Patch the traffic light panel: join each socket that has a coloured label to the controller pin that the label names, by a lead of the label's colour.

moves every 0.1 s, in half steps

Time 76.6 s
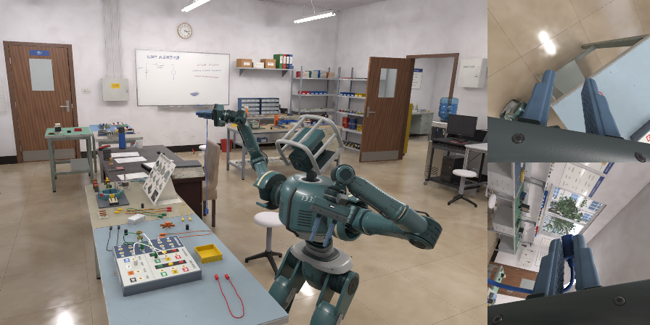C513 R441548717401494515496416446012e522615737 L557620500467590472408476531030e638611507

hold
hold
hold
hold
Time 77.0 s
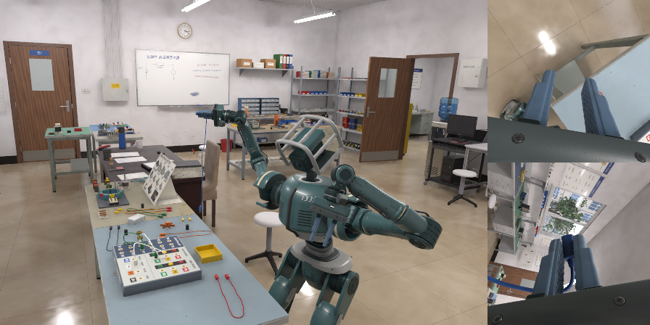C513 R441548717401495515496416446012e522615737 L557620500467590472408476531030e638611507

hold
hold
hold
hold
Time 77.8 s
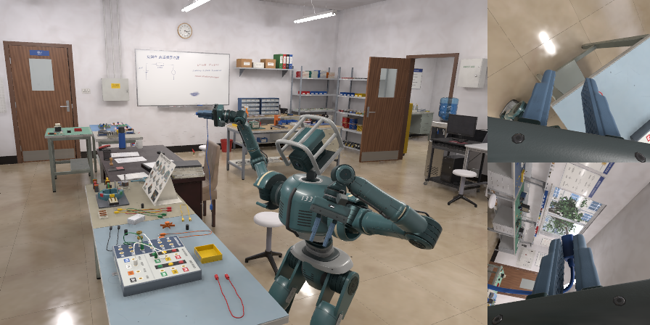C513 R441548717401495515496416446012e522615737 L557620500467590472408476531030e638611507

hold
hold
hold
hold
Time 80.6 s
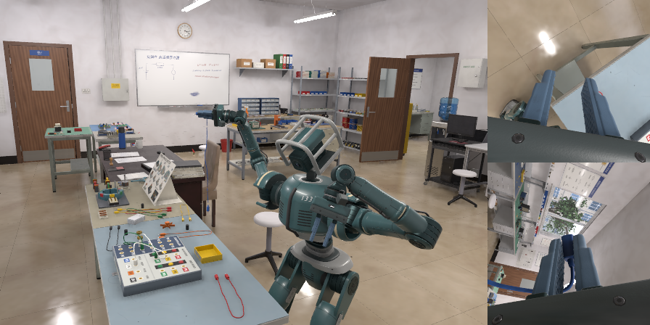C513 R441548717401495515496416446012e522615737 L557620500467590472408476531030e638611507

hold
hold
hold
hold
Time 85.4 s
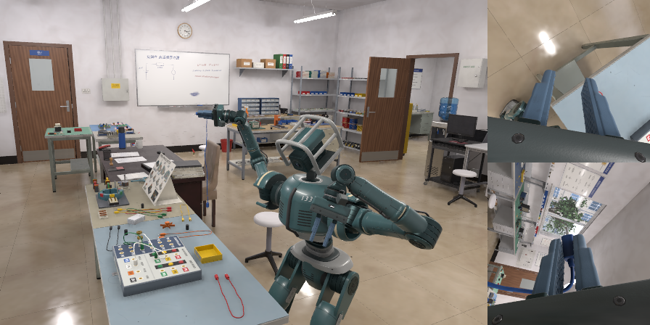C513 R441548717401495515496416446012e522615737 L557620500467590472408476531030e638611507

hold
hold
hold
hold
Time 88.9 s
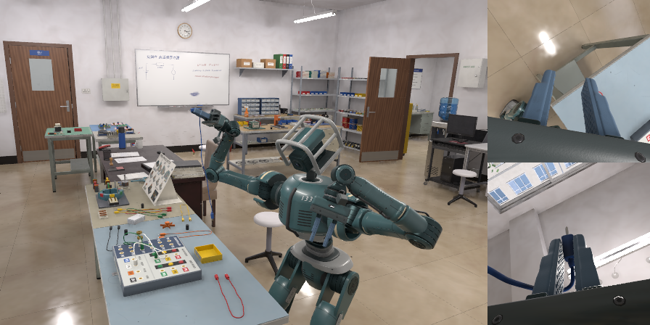C513 R445536638424458451559485421012e465621701 L557620500467590472408476531030e638611507

hold
R500500500
hold
hold
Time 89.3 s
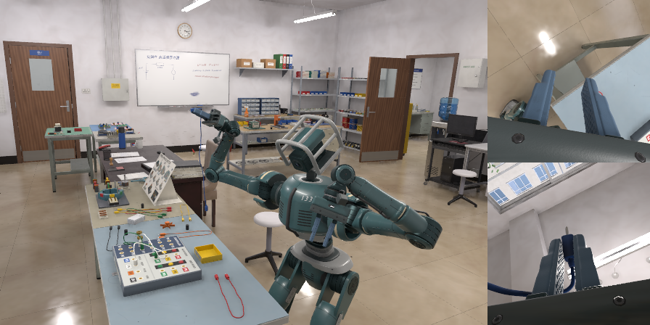C513 R445536638424458451559485421012e465621701 L557620500467590472408476531030e638611507

hold
hold
hold
hold
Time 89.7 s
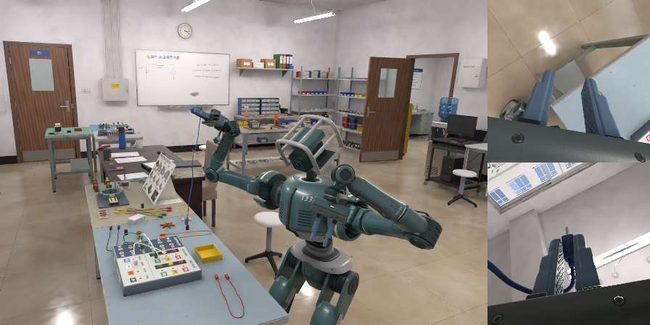C513 R445536638424458451559485421012e465621701 L557620500467590472408476531030e638611507

hold
hold
hold
hold
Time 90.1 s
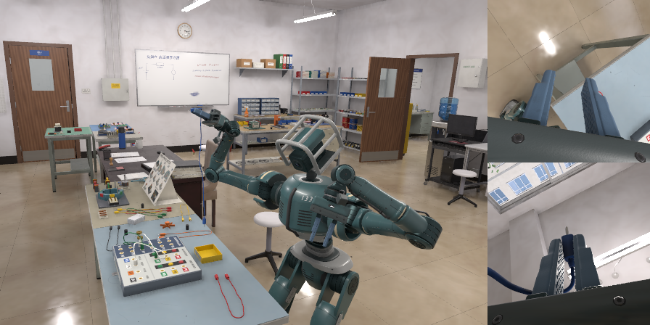C513 R445536638424458451559485421012e465621701 L557620500467590472408476531030e638611507

hold
R502502480500498497500
R504504457500494494500
R509508429500488489500
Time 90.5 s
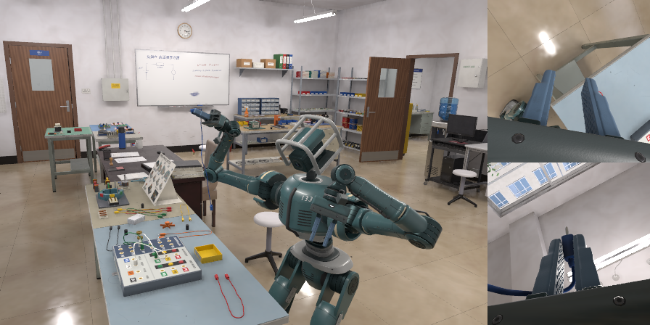C513 R446537634424460449560483422012e463620697 L557620500467590472408476531030e638611507

R511512409501484482500
R512512396503478479500
R512512393505476477500
R512514396509476476500
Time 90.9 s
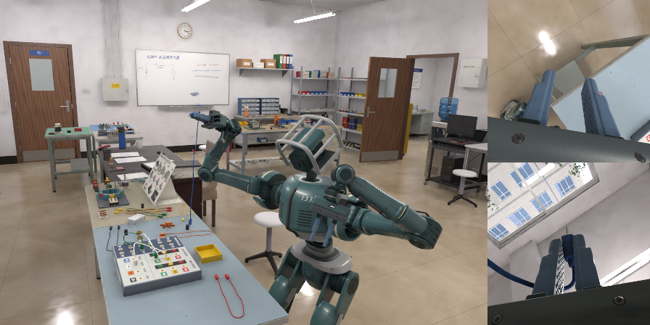C513 R448539613427472438568475431012e457614681 L557620500467590472408476531030e638611507

R512514396512476476500
R512512396513480477500
R513512395515482478500
R513514392516486482500
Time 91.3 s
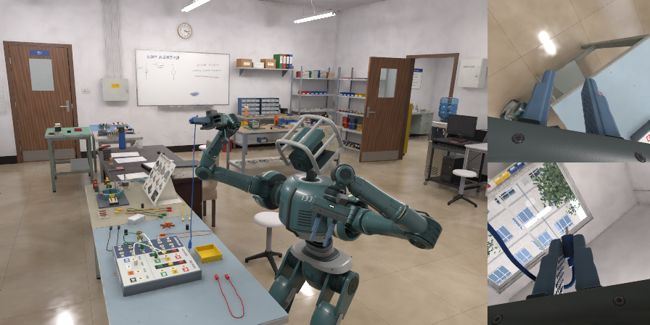C513 R451542590434491425573469439012e457607664 L557620500467590472408476531030e638611507

R513514392518490487500
R512514393519494488500
R512512396517496491500
R512510405514498494500
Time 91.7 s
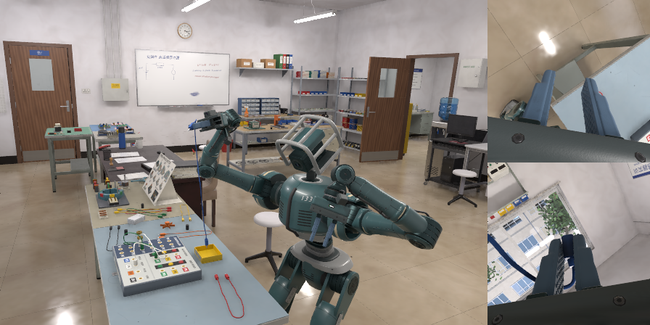C513 R453545570438506422574470439012e460600648 L557620500467590472408476531030e638611507

R510510416511500497500
R509508432507502498500e522488447
R506508446504502501500
R503506462503502500500
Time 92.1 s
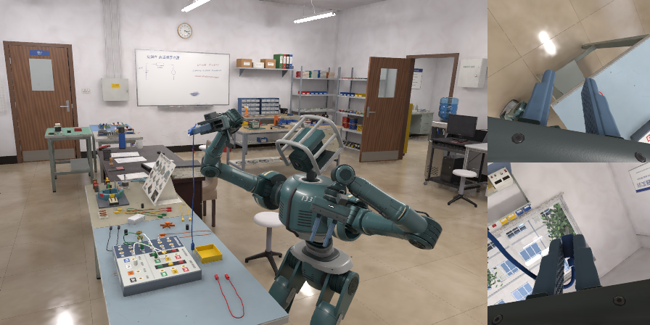C513 R456547552438513423573474436012e465596637 L557620500467590472408476531030e638611507

R502502477
R501500490
hold
R500500500
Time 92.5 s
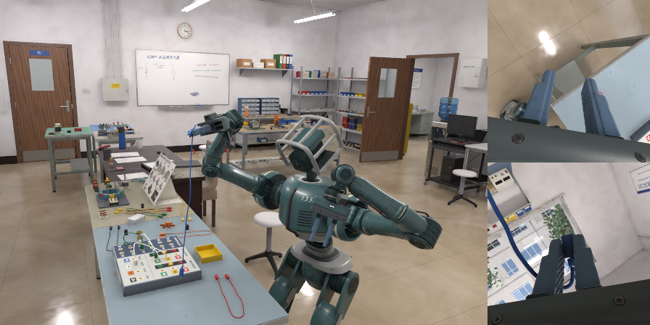C513 R456547549437514423572474436012e466596634 L557620500467590472408476531030e638611507

hold
hold
hold
hold
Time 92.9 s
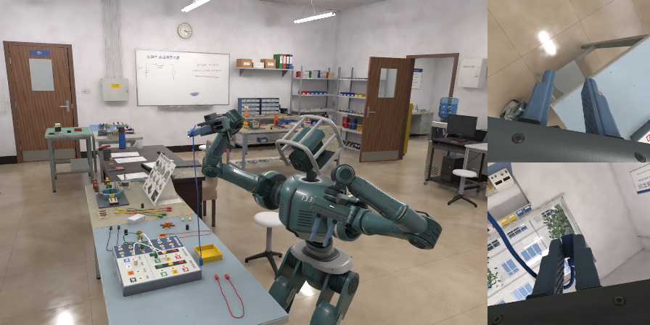C513 R456547549437514423572474436012e466596634 L557620500467590472408476531030e638611507

hold
hold
hold
hold
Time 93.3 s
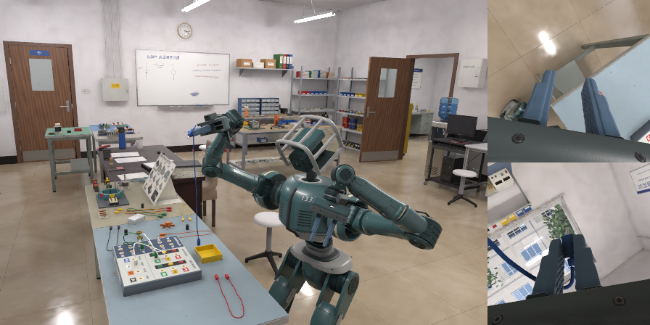C513 R456547549437514423572474436012e466596635 L557620500467590472408476531030e638611507

hold
hold
hold
hold
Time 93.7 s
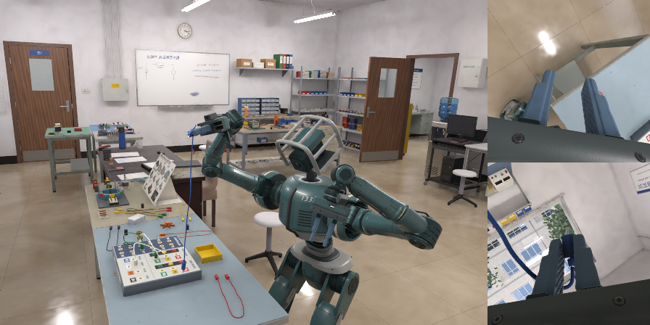C513 R456547549437514423572474436012e466596635 L557620500467590472408476531030e638611507

hold
hold
hold
hold
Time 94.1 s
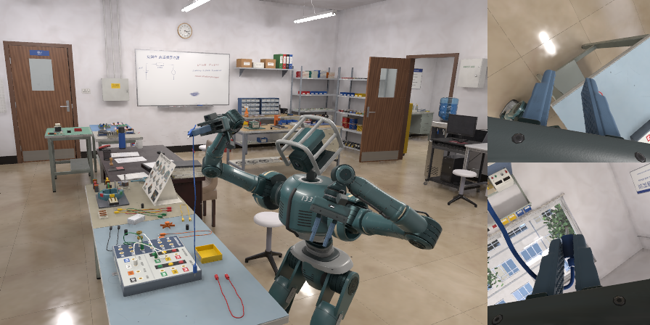C513 R456547549437514423572474436012e466596635 L557620500467590472408476531030e638611507

hold
hold
hold
hold
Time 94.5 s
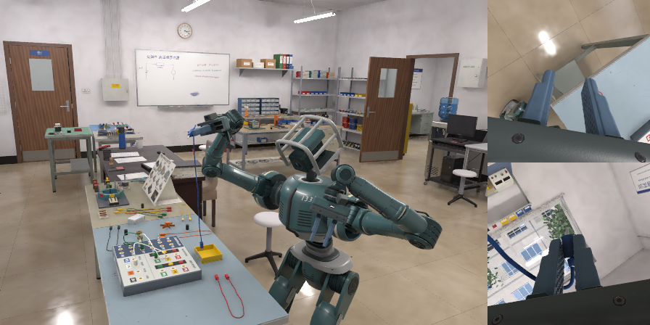C513 R456547549437514423572474436012e466596635 L557620500467590472408476531030e638611507

hold
hold
hold
hold
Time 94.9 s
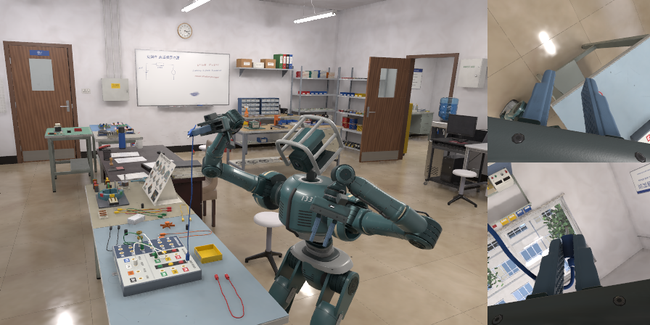C513 R456547549437514423572474436012e466596635 L557620500467590472408476531030e638611507

hold
hold
hold
hold
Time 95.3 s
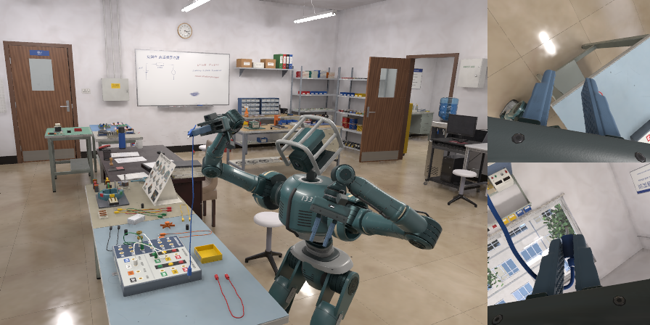C513 R456547549437514423572474436012e466596635 L557620500467590472408476531030e638611507

hold
R492514485501500499500
R485536472503502497500
R480570463504504496500
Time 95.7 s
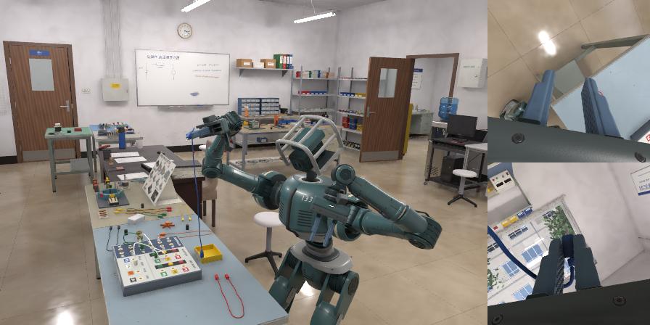C513 R454551546437515424572473435012e466597633 L557620500467590472408476531030e638611507

R480598465505506491500
R485616475507506490500e480560492
R488622489508508488500
R485622505511510485500
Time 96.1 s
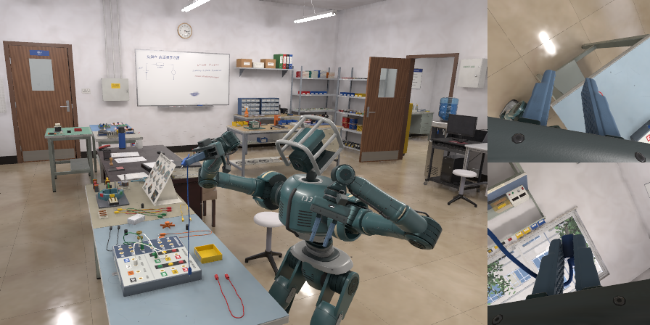C513 R451574541435523428567472431012e462609632 L557620500467590472408476531030e638611507

R474614522511510485500
R458602545514510485500
R443588562515510484500e476546552
R435572573513512483500
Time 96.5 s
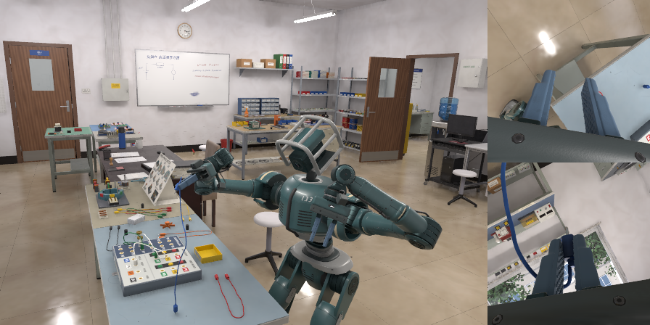C513 R443596549433537436558472423012e457620641 L557620500467590472408476531030e638611507

R431564578515512484500
R431562580515512484500
R431566578515512484500
R433572575516514485500
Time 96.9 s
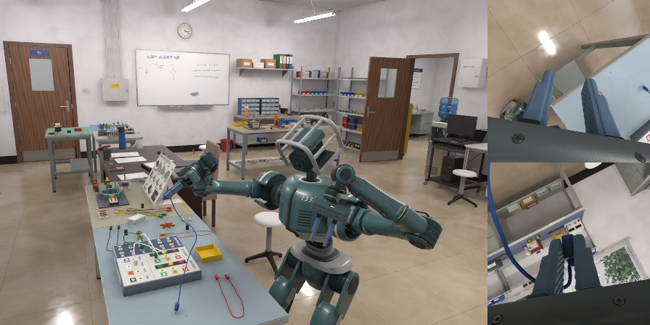C513 R428610566433551446548474416012e454626655 L557620500467590472408476531030e638611507

R435576573518514484500
R438578570518512484500
R438580570516512485500
R439582569516512485500e505528545
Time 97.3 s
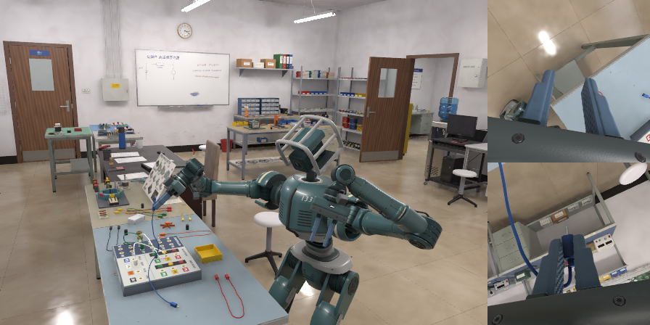C513 R414627581435565460537481409012e454631667 L557620500467590472408476531030e638611507

R439582569516512485500e506530538
R438582570515512487500e506520535
R440582570517512488500e507516537
R440584570515510490500e507516531
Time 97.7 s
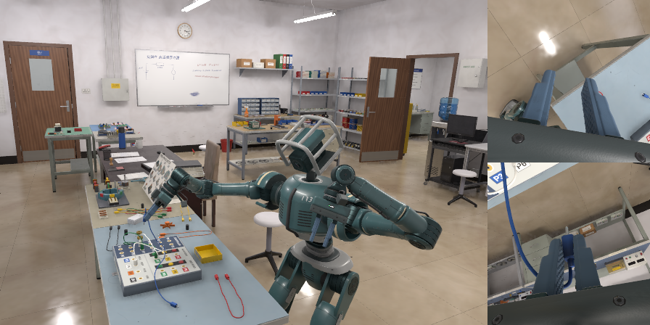C513 R401645596439575474527488404012e455636675 L557620500467590472408476531030e638612507

R442586569514510488500
R443586567512508490500
R444588563512508492500
R451598556511506494500
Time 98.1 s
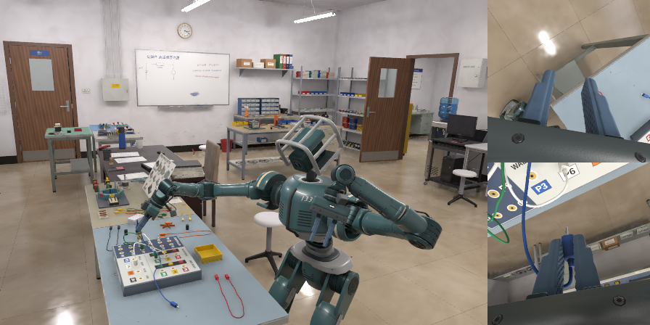C513 R388664610444581485520496402012e456640680 L557620500467590472408476531030e638611507

R461604545508504494500
R476600529
R491590513500502500500
R499568504
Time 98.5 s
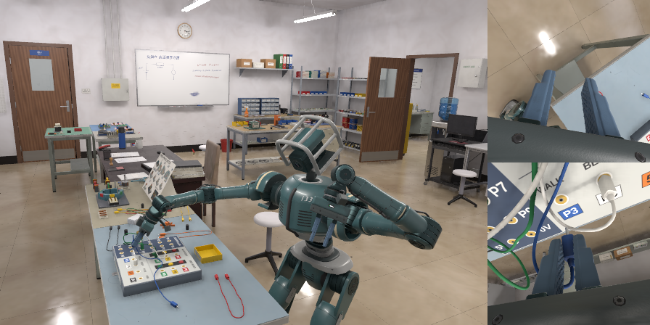C513 R382685617446583490518499402012e458645682 L557620500467590472408476531030e638611507

R500544500
R500520500
hold
hold
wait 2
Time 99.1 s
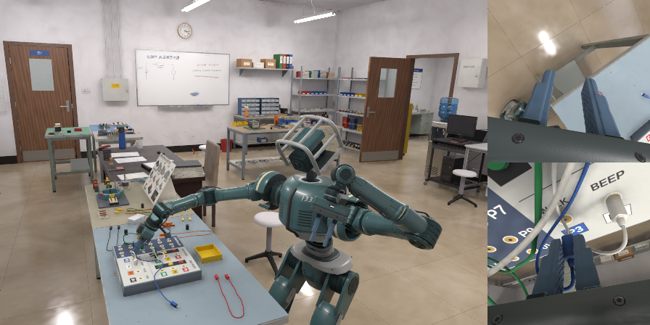C513 R382691617446583489518499402012e458647683 L557620500467590472408476531030e638611507

hold
R498502496
R498506493
R498512493
R501514496
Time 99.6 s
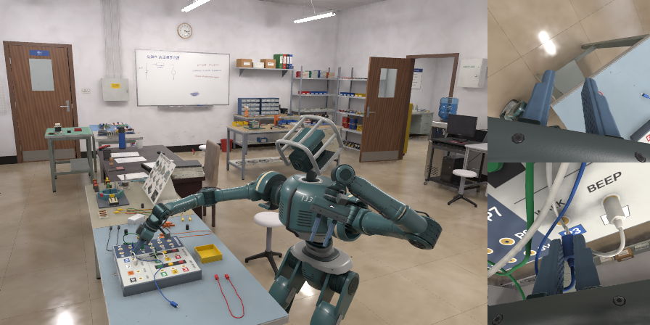C513 R382692616446583489518499402012e458648681 L557620500467590472408476531030e638611507

R501512499
R499508501
R496504507
R495502512
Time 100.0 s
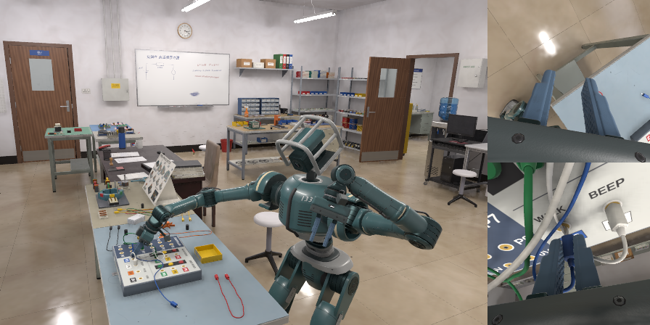C513 R382694617446583489518499402012e458648681 L557620500467590472408476531030e638611507

R494500516
R494500516
R494500516
R492500514
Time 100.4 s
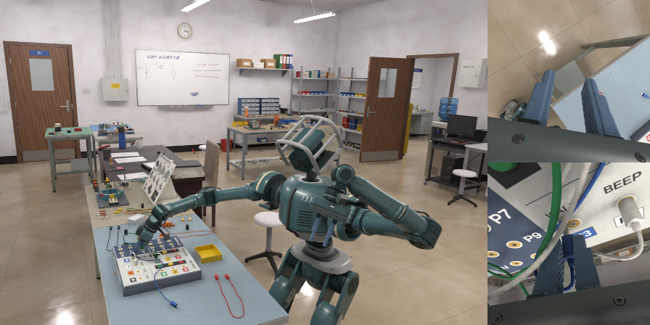C513 R381694620446583489518499402012e459648683 L557620500467590472408476531030e638611507

R493498510
R497498503
R504498493
R509498484
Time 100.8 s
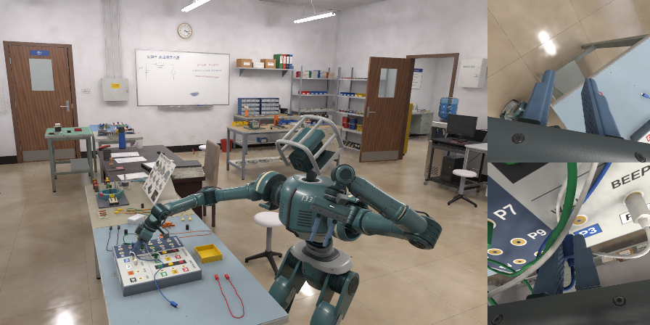C513 R380694621446583489518499402012e459648684 L557620500467590472408476531030e638611507

R509498481
R508498483
hold
R501500496
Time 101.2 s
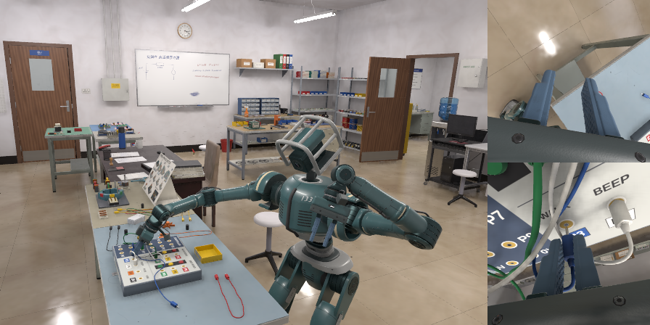C513 R382693617445583489518499402012e458648682 L557620500467590472408476531030e638611507

hold
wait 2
R500502500
R500506500
R500510500
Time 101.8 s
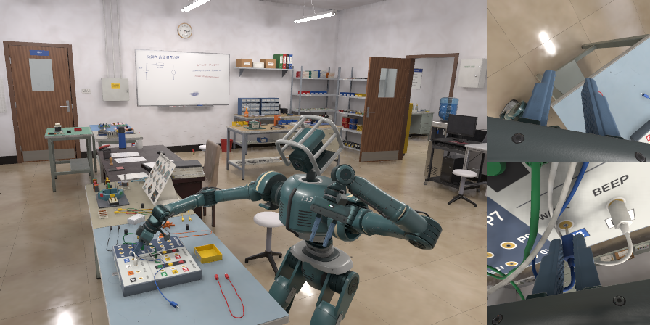C513 R382693617446583489518499402012e458648682 L557620500467590472408476531030e638611507

R500512500
R500512500
R500514500
hold
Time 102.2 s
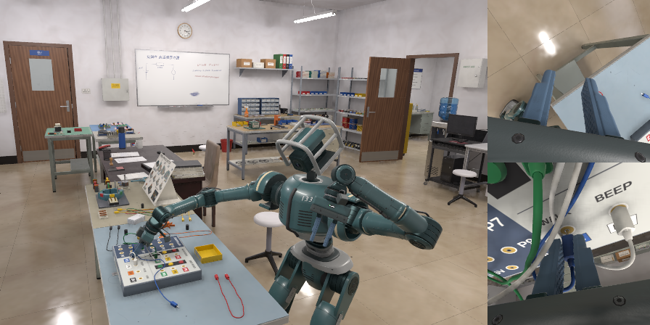C513 R382695617445583490518500402012e459649682 L557620500467590472408476531030e638611507

hold
hold
hold
R499492499
R500484500
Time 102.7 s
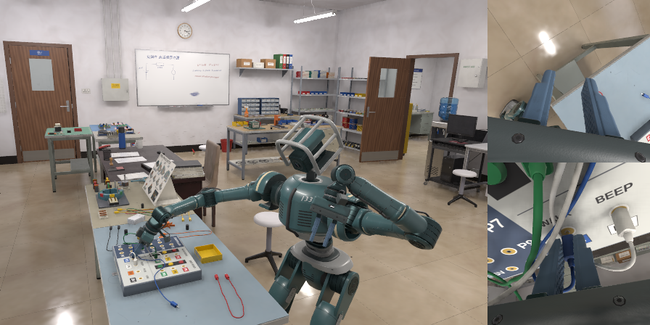C513 R382695617446584490518500402012e459649682 L557620500467590472408476531030e638611507

R499480499
R501482499
hold
R501502499
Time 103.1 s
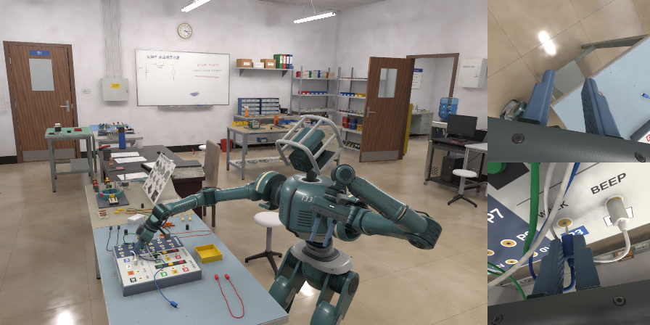C513 R382692617445583489518499402012e458648682 L557620500467590472408476531030e638611507

R501506499
R501508499
R500508500
R499506501
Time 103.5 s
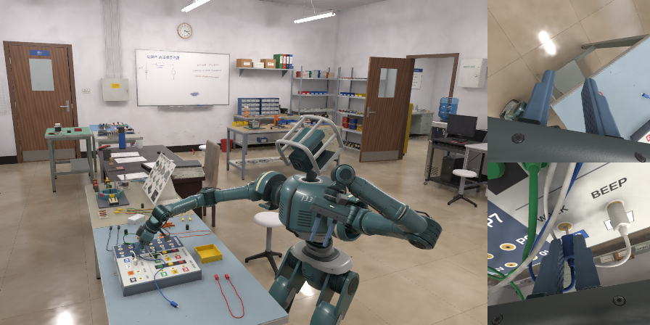C513 R382694617446583489518499402012e458648682 L557620500467590472408476531030e638611507

R493504505
R485502508
R481500509
R475502512
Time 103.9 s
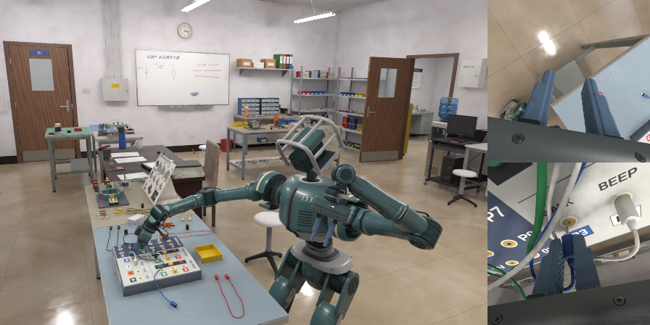C513 R379694618446583489518499402012e458648681 L557620500467590472408476531030e638611507

R479502511
R482502511
R486502506
R496500502
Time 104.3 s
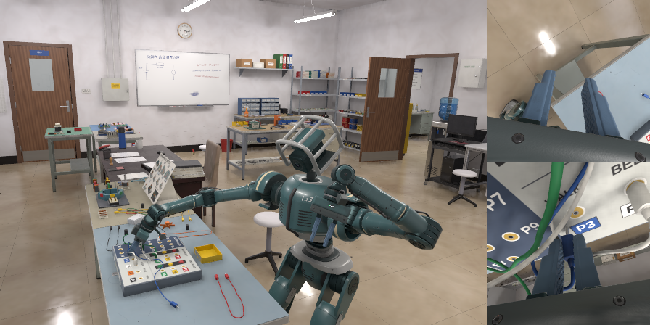C513 R376694620446583489518499402012e458648680 L557620500467590472408476531030e638611507

R510500495
R522498488
R526498486
R524500489
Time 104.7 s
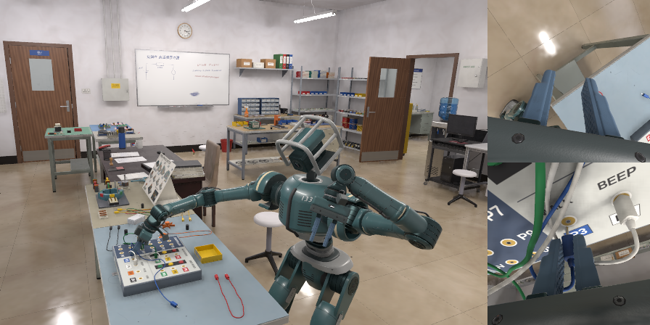C513 R380694618445583489518499402012e458648681 L557620500467590472408476531030e638611507

R515500495
hold
hold
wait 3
R500500497
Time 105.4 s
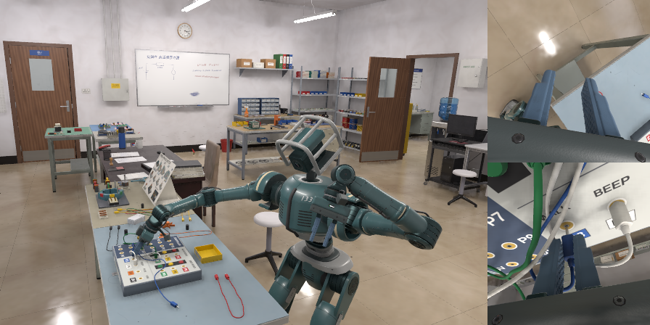C513 R382694617446583489518499402012e458648682 L557620500467590472408476531030e638611507

hold
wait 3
R500502500
R500506500
R500510500
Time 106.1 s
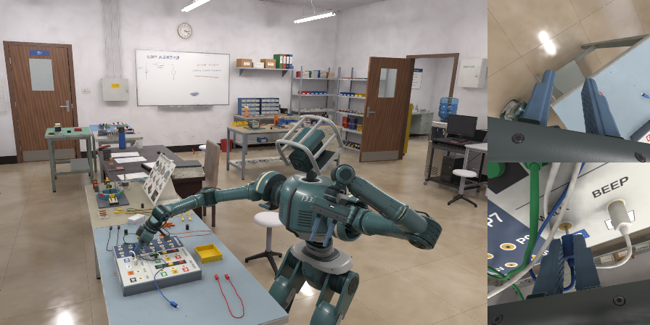C513 R382694617446583489518499402012e458648682 L557620500467590472408476531030e638611507

R499512499
R499516499
hold
hold
R499508499
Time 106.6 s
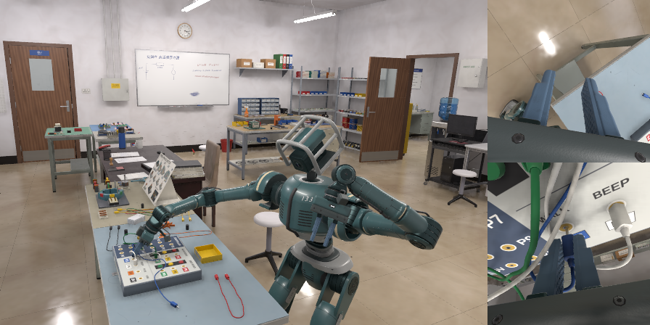C513 R382694617445583489518499402012e458648682 L558620500467590472408476531030e638611507

R500498497
R501496499
R503494500
R503498503
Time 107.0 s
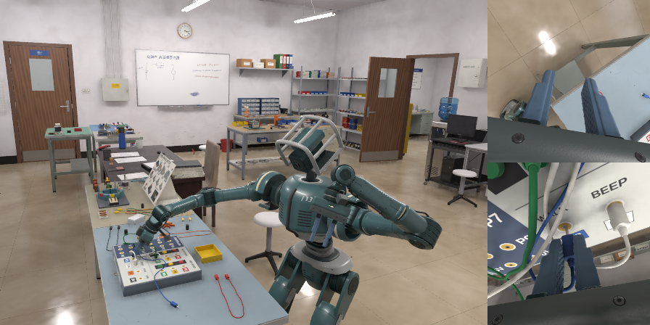C513 R382694617446583489518499402012e458648682 L557620500467590472408476531030e638611507

hold
R500506500
R500508500
R500512500
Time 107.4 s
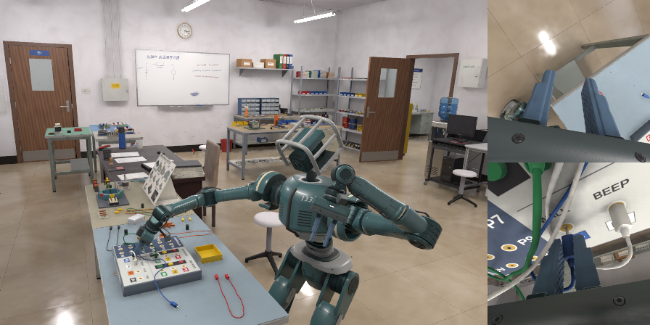C513 R382694617445583489518499402012e459648682 L557620500467590472408476531030e638611507

R500518500
hold
hold
hold
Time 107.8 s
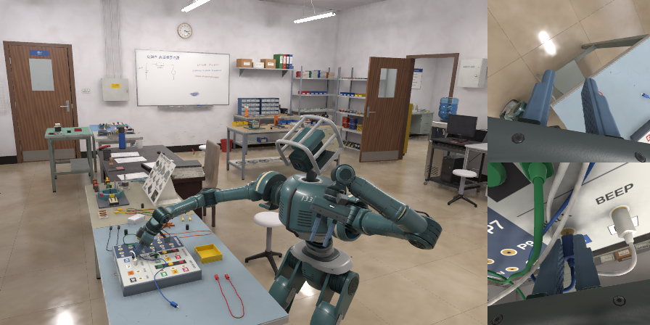C513 R382696617445583489518499402012e459649682 L557620500467590472408476531030e638611507

R501502499499500510500
R503500497498498520500
R501498499497498524500
R503496497497498521500
